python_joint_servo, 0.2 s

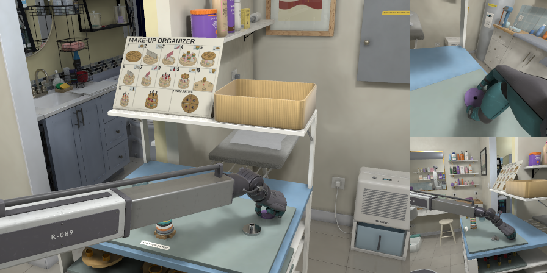R joints 23 80 310 5 -38 31, 908 -323 29, 30 29 -91, 66 -75 -2, 24, tips 16 15 122, 14 73 123, 6 35 83, -8 31 75, -17 31 66. Torso joints 697. Base. Camera -277 -718 775, 83 44 -35, 46 -89 -4
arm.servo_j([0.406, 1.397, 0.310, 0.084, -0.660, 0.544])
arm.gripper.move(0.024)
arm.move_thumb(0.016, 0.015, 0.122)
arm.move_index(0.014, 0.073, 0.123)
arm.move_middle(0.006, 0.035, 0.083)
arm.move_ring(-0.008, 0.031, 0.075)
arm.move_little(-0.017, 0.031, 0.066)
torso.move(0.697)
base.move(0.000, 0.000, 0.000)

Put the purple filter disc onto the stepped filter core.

arm.servo_j([0.405, 1.400, 0.310, 0.081, -0.662, 0.546])
arm.gripper.move(0.005)
arm.move_thumb(0.017, 0.039, 0.116)
arm.move_index(0.019, 0.048, 0.117)
arm.move_middle(0.006, 0.033, 0.079)
arm.move_ring(-0.008, 0.030, 0.071)
arm.move_little(-0.016, 0.031, 0.062)
